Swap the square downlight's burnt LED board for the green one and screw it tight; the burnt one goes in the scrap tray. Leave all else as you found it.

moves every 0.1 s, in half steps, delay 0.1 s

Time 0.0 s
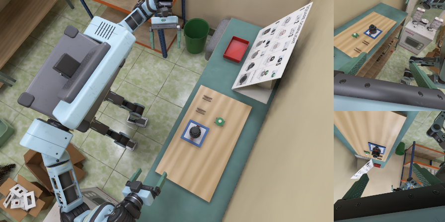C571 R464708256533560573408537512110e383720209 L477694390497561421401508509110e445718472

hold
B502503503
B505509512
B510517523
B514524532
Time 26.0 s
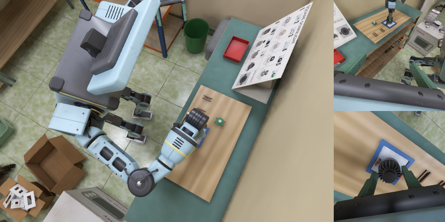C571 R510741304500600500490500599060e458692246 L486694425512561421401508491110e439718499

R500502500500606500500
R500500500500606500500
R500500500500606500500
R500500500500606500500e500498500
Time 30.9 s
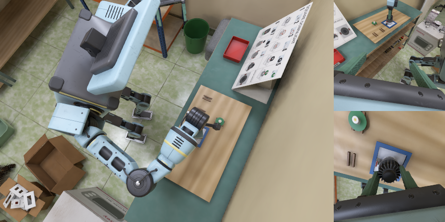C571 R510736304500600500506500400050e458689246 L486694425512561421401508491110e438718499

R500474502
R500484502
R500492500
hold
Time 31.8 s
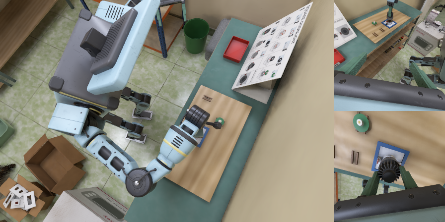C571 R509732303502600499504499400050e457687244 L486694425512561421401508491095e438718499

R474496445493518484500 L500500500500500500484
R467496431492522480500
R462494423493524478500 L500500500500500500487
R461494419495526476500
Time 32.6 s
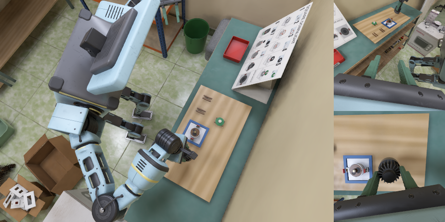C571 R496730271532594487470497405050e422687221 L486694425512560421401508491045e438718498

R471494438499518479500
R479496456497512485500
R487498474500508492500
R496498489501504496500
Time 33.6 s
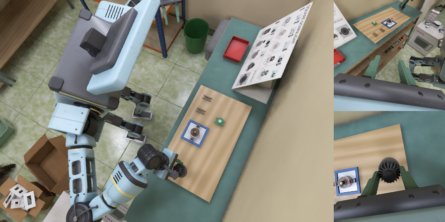C571 R490729258543588482457502410050e408688217 L486694425512561421401508491045e438718498

L508504500497496503500e505508497
L513506499495496505500e508514494
L517506498494494507500e508514492
L519508496494492509500e509516490
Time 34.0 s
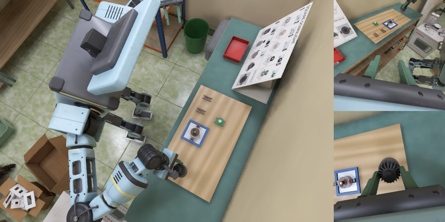C571 R490729258543588482457502410050e408689217 L488695424512559420401505488045e439720498

R500500500 L522512495493492511500e511522488
L527514492491492510500e516522485
L531516489491490512500e516526483
L534518485491488514500e519528480
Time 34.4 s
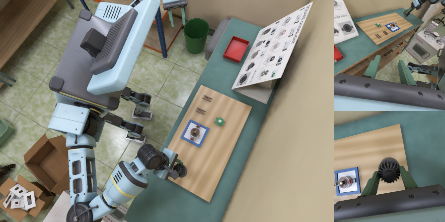C571 R490729258543588482457502410050e408688217 L494698423513554417402494481045e443725494

L536520480490490516500e524530475
L539522474490490518500e529532472
L540522468489490520500e532530468
L540524460489492520500e535530465
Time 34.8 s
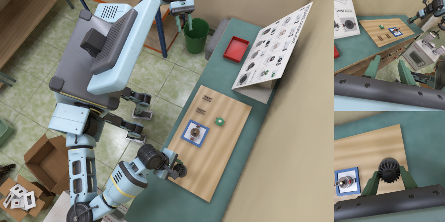C571 R490729258543588482457502410050e408689217 L503703417512549414406479474045e449732488

L542524452491492521500e538528460
L542526444493494521500e543526457
L539524437493494521500e546522453
L535524428495496521500e549518450
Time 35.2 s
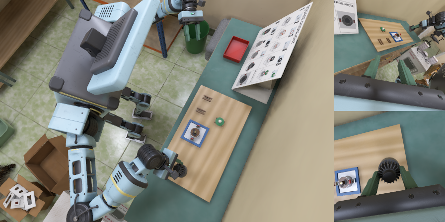C571 R490729258543588482457502410050e408689217 L512708405509545411412462472045e459737479

L534522418499498520500e552512446
L529520410502498519500e554508443
L525518403504500517500e555504441
L518518397505500515500
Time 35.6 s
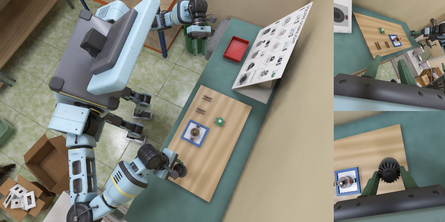C571 R490729258543588482457502410050e408688217 L518712388503546411418451471045e468739470

L511516392507502514500
L505516390512502511500
L499514389513502507500e553478432
L491514387515504506500e548472433
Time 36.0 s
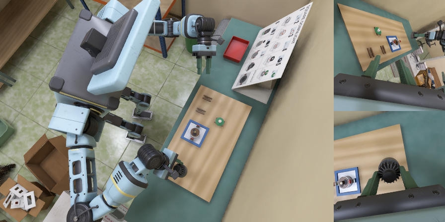C571 R490729258543588482457502410050e408689217 L521716361495554416423445469045e484736451

L485516390516504504500e547468431
L481516395516502500500e541466431
L478518400519502496500e536462433
L477518406520502492500e534456434
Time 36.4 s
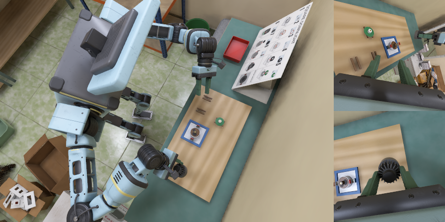C571 R490728258543588482457502410050e408688217 L517720337493565424422449464045e494728436

L477520414521500489500e529456437
L477520423520500486500e524456440
L479520433518500486500e520454443
L481520440518498484500e516454448
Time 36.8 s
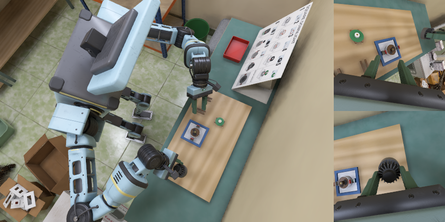C571 R490728258543588482457502410050e408688217 L513725319499576435418462457045e500718422

L485520449518498484500e512454449
L490520456516498483500e509458455
L495518462515498481500e506460458
L495516468512498482500e504464464
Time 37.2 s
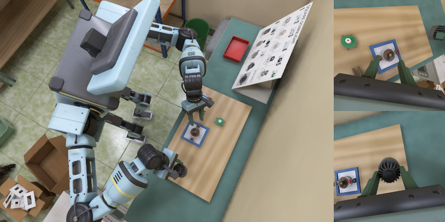C571 R490729258543588482457502410050e408688217 L510729309510584446415479452045e502709412

L498512475510498484500e503466470
L501510480510498484500e500470473
L504508482508496485500e499474477
L501508486507498487500e499478479
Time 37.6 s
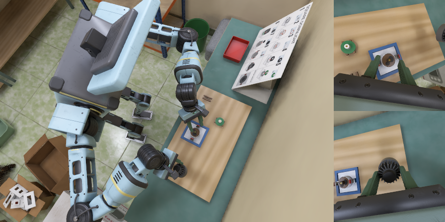C571 R490728258543588482457502410050e408688217 L510732304520585452414492450045e502703407

L502506490504498491500e499484485
L501502494504498493500e499488487
L503502497
L500502498500500498500
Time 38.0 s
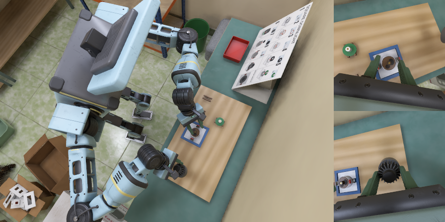C571 R490729258543588482457502410050e408689217 L511733302527586456415500448045e502699403

hold
hold
L500500500500500500495
L498506500
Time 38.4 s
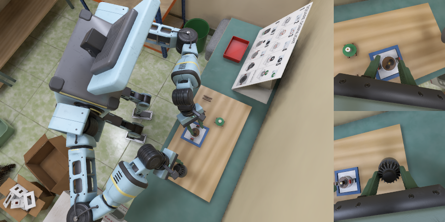C571 R490728258543588482457502410050e408689217 L511733302527585456415500448041e502699403

L496516499500502500491
L497528497
L497536497500502500496
L495536497
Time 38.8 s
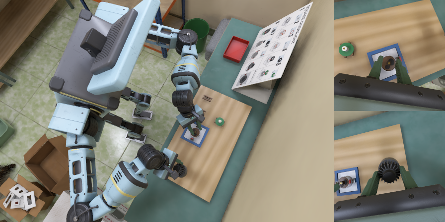C571 R490729258543588482457502410050e408689217 L510739302527585455414500449028e502703403

L496530499
L498522500
L500512500
hold
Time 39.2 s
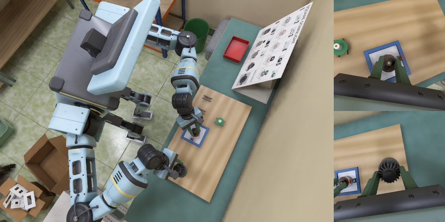C571 R490729258543588482457502410050e408689217 L509744302527585455414500449028e501705403

hold
L500500500500500500472
hold
hold
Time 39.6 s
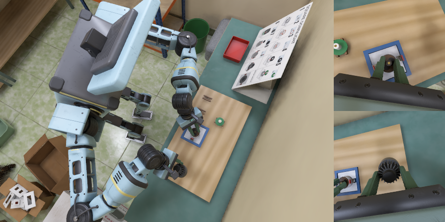C571 R490728258543588482457502410050e408689217 L509744301527585455414500449014e501705403

hold
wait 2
L500492500
L500482500
L500470500
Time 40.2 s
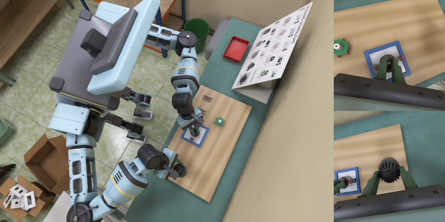C571 R490729258543588482457502410050e408689217 L510742302527585455414500449013e501704403

L500466500
L500470500
L498478500
L498488500
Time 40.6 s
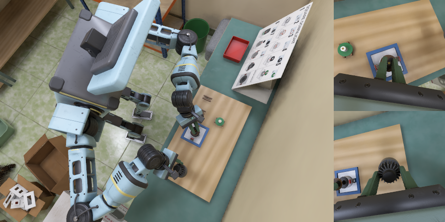C571 R490728258543588482457502410050e408689217 L509736302527585455414500449013e502702403

L500496500
hold
hold
L503498507
L506498518500496500500
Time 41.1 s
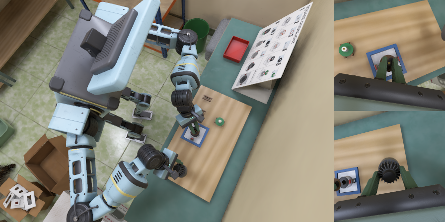C571 R490729258543588482457502410050e408689217 L509735302527585455414500449013e502701403

L511498533501492502500e508492529
L515496549501488502500
L521494567501484502500
L524494582503480503500
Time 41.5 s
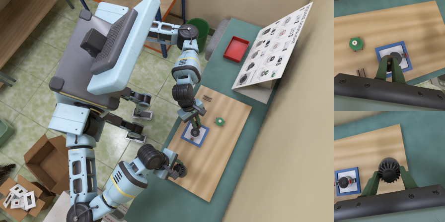C571 R490729258543588482457502410050e408689217 L512734310529586458418500443013e503700408

L528494593503476503500
L530492599503476503500
L532492602501474502500
L531492604501474502500
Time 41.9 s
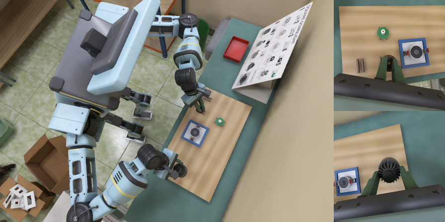C571 R490729258543588482458502410050e408689217 L519732334535587466431499428013e504700429

L531492604502474500500
L533490604502474500500e487486583
L536492603502474500500
L538494599500474500500
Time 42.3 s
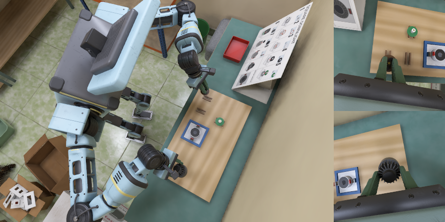C571 R490729258543588482458502410050e408689217 L526730357541588474447500415013e501698448

L543498596500476500500
L548500593500478498500
L555504589500478498500
L562508584500478500500e474494549
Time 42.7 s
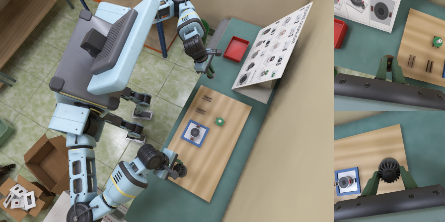C571 R490728259543588482458502410050e408689217 L536730378545587482463500407013e494698462

L567512583500478500500
L569512582500480498500
L571512582500480498500
L571510582501480496500
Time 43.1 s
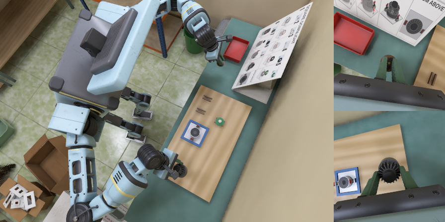C571 R490729258543588482457502410050e408688217 L551733397548587489478500402013e489698470

L569512582501480496500
L568512580500480498500
L565510575500482498500
L560510567499484496500e497498505
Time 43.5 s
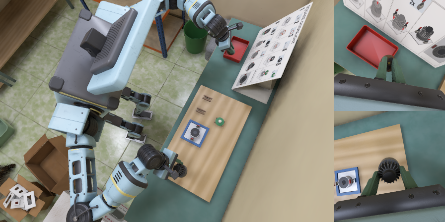C571 R490729258543588482457502410050e408688217 L566736414550586496492500400013e487699473

L548508557499486496500e497496505
L537504546501488496500
L524504530500492498500
L515504516
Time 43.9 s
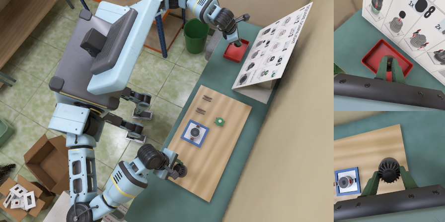C571 R490728258543588482457502410050e408688217 L574737424552585501501500400013e487698474

L507500506500498500500
hold
hold
hold
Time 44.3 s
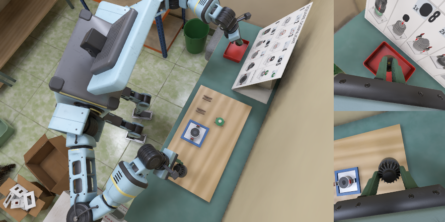C571 R490728258543588482457502410050e408688217 L575737425552585501502500400013e487699473

L499508498
L497516495
L495528495
L495538495
L497544497
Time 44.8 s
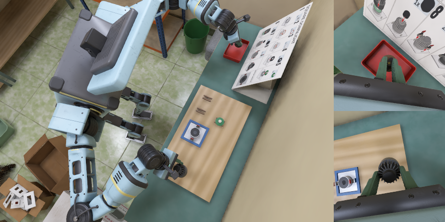C571 R490729258543588482457502410050e408688217 L575742424552585501502500400013e487701473

L499542498
L500534500
L500524500
L498514500
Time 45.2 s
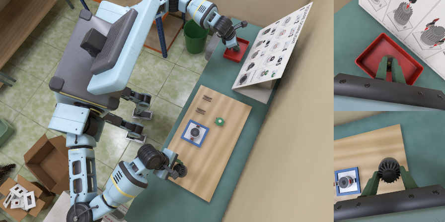C571 R490729258543588482457502410050e408688217 L575750424552585501502500400013e486704473

L500506500
hold
L500502500500500498517
hold
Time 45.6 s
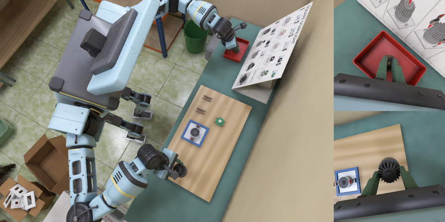C571 R490728258543588482457502410050e408688217 L574752424553585501502500400013e486704473

hold
hold
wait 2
L500492500
L500482500
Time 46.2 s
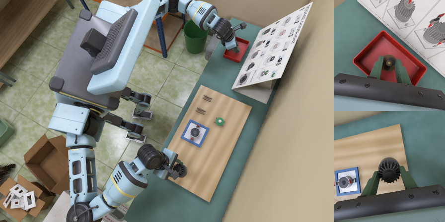C571 R490729258543588482457502410050e408689217 L574752424553585501502500400030e486704473

L500468498
L497456495
L487448485500504502500
L477450474500508502500e504476501
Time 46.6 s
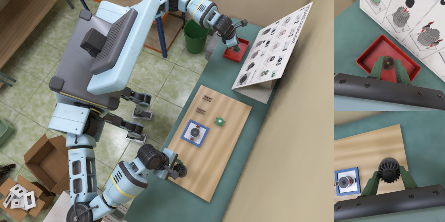C571 R490729258543588482457502410050e408688217 L574745423553585501502500400030e486702473

L464458459501510502500e501478502
L451468445501514504500
L440480431501516504500
L434486423500518502500
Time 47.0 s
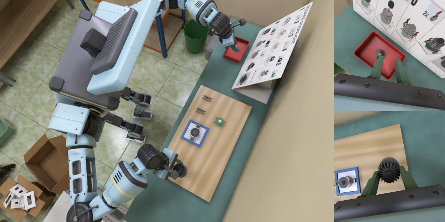C571 R490729258543588482457502410050e408689217 L565735413551586497492501400030e487698473

L432490420500520502500
L432490420501520504500
L432490420501520504500
L432490420500520502500e519492472
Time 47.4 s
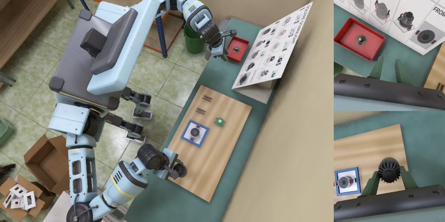C571 R490728259543588482457502410050e408689217 L552733397549587490480501402030e489698470

L432490420500520502500
L436490421500520502505
L447494418500520500500
L463496413498520500500
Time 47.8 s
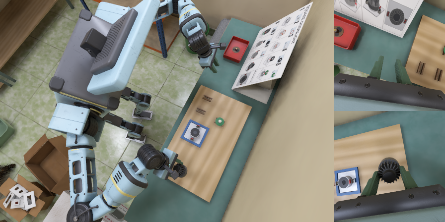C571 R490728258543588482457502410050e408689217 L536730377546587482463501407035e496698460

L481502407498518500500
L496506404500516500504
L509510401500516500500e523502417
L517512401498516500504e519498420
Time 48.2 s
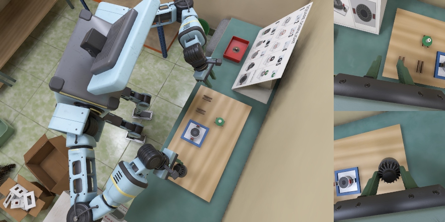C571 R490728258543588482457502410050e408688217 L533731357543587476451500413039e502699443

L521512400499514498500
L521512400499514498504
L521512402497514497500
L520512406497514497500
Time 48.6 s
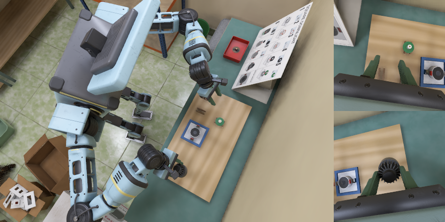C571 R490729258543588482457502410050e408689217 L538734334540587471441500419047e504699424

L517512420499512498500
L515508438499510498503
L510506459499506498500
L507504477499504498500
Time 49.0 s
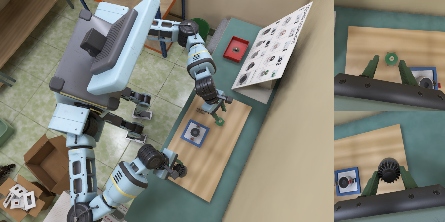C571 R490729258543588482457502410050e408689217 L541736318539586466435500424050e503700411

L505502489
hold
hold
hold
